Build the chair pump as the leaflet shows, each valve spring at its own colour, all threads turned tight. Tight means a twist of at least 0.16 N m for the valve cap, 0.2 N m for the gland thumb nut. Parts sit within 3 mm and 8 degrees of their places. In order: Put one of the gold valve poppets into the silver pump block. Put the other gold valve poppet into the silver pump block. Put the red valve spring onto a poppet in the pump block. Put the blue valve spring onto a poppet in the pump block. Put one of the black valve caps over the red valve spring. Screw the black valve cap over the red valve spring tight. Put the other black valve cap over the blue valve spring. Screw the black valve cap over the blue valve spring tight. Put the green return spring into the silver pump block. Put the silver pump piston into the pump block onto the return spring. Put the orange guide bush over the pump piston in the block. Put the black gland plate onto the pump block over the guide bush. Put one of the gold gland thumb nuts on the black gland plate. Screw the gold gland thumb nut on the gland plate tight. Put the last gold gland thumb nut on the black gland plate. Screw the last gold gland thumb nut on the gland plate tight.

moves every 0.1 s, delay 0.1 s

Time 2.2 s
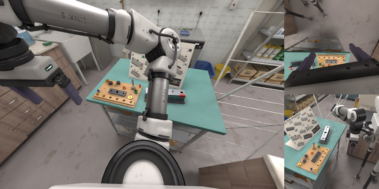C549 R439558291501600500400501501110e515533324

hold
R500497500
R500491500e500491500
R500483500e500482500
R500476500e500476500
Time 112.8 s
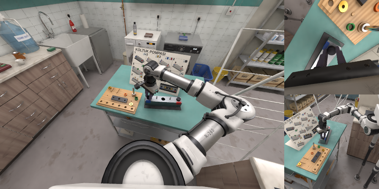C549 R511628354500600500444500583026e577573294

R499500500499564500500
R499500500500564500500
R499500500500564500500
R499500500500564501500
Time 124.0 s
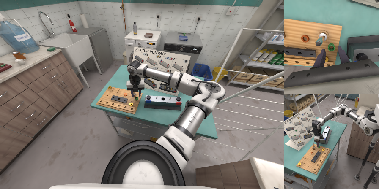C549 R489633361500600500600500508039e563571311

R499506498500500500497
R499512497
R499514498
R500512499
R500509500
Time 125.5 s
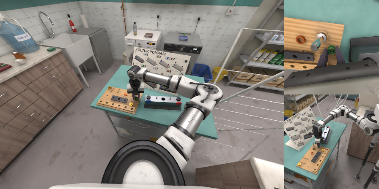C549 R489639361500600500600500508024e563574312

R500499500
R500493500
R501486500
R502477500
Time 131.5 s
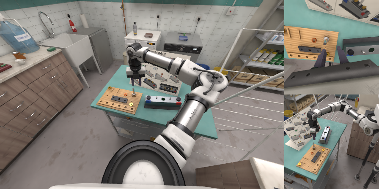C549 R488614370500600499600500508035e558561315

R493512503
hold
R500502500
hold
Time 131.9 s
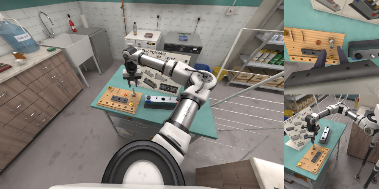C549 R484619372500600500600500508035e555564318

hold
R500505500500500500489
R501512500
R501517500
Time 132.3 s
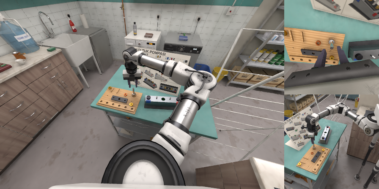C549 R484620372500600500600500508035e555564318

R500518500
R500516500
R500513500
R500509500
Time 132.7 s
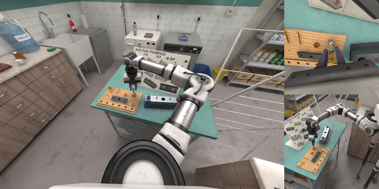C549 R484627372500600500600500508024e555568318

R500506500
hold
hold
hold
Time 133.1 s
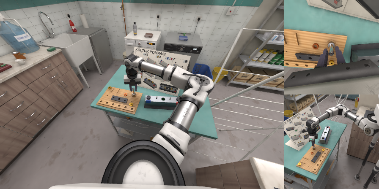C549 R484629372500600500600500508024e555569318

R500500500500500500476
hold
hold
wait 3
R500496500
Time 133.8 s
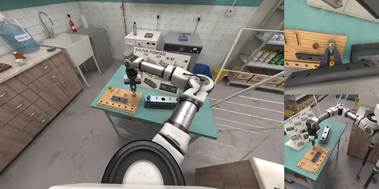C549 R484629372500600500600500508013e555569318

R500490500
R501480500
R504472499
R513465495
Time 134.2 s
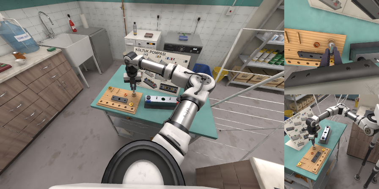C549 R484624372500600500600500508013e555567318

R525463491
R535465487
R542471484
R547478482
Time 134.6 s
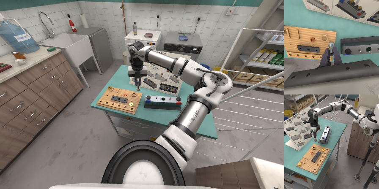C549 R495610368500600500600500508013e561560311

R550483481
R552488480
R552492480e527505460
R551498480
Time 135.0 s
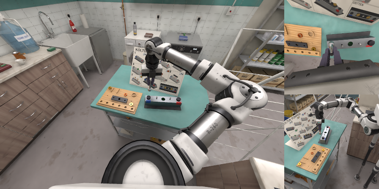C549 R515604360500600500600500508013e573558296

R551503481
R542512484500500500500
R528521489
R513525495
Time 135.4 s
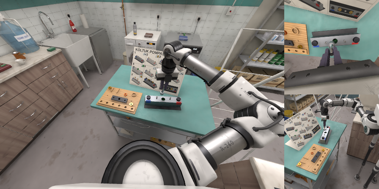C549 R534606353500600500600500508013e582561281

R504522498
R501514500
R500507500
hold
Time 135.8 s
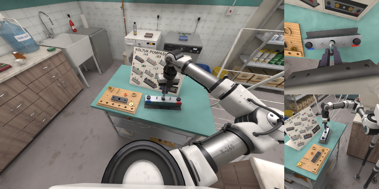C549 R536614352500600500600500508013e584566278

hold
R500499500
hold
R502501499
R503503499
R502504499
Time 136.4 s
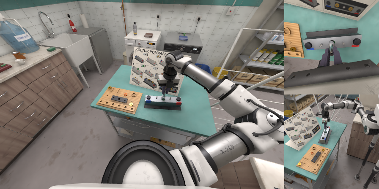C549 R536615352500600500600500508013e584566277

R501504500
R500504500
R500504500
hold
